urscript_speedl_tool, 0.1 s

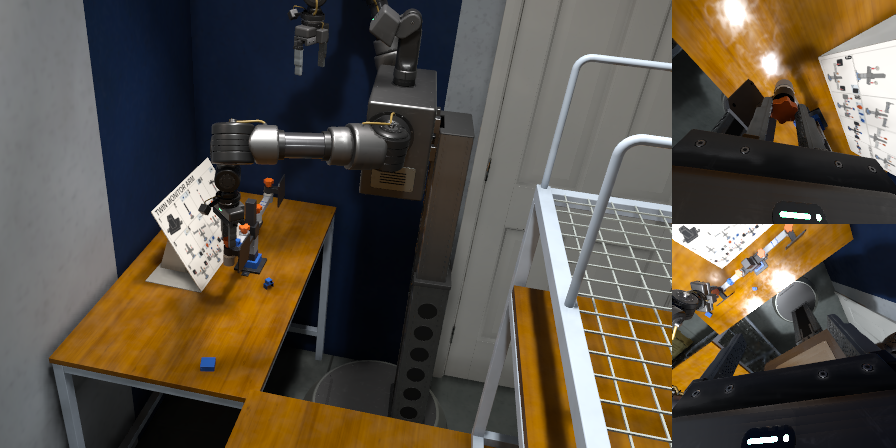R -37 532 1822, 0 100 0, 53 0 85, 110. L -244 987 1563, 0 100 0, -58 0 82, 32. Base. Camera 2013, 4 50 86, 100 -7 0

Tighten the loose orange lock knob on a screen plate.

speedl(in_tool([0.000, 0.000, 0.000, 0.00, 0.00, 0.00]), a=5) # right
rq_move(0) # right
speedl(in_tool([0.002, -0.009, -0.001, 0.00, -0.01, 2.01]), a=5) # left
rq_move(203) # left
set_base([0.000, 0.000, 0.00])
